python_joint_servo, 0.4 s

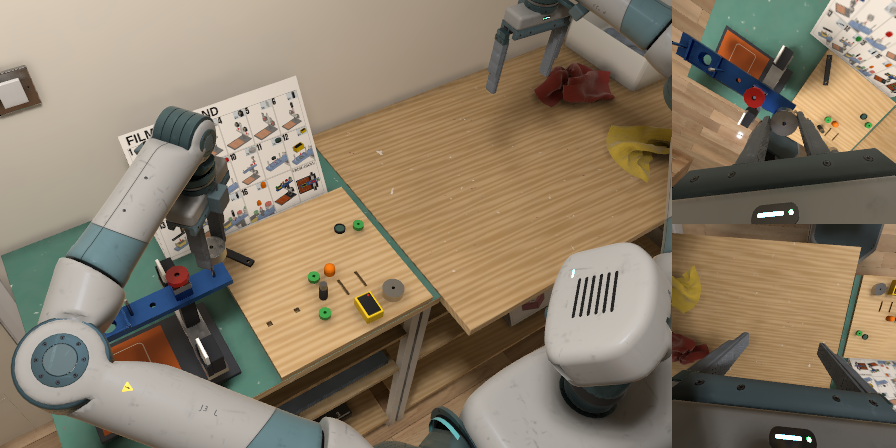R joints 123 40 -108 64 -70 104 -158, 682 -398 348, 0 0 -100, 0 100 0, 128. L joints 118 51 -97 100 110 -101 -84, 573 323 288, 0 -1 -100, 73 -69 0, 47. Torso joints 621. Camera -92 431 1123, 57 -30 -76, -44 -90 2
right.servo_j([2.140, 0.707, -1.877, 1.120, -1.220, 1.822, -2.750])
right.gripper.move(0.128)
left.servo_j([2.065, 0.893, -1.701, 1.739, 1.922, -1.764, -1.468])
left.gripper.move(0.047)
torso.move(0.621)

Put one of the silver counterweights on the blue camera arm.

right.servo_j([2.140, 0.707, -1.877, 1.121, -1.220, 1.822, -2.750])
left.servo_j([2.069, 0.910, -1.708, 1.743, 1.911, -1.765, -1.476])
left.gripper.move(0.037)
